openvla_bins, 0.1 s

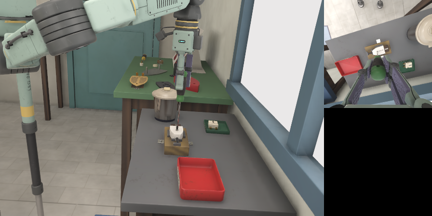R 57 -77 818, -7 94 34, 28 -31 91, 28. Base. Camera 1123, 6 -94 -35

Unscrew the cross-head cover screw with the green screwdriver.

128 128 128 131 90 114 39 128 128 128
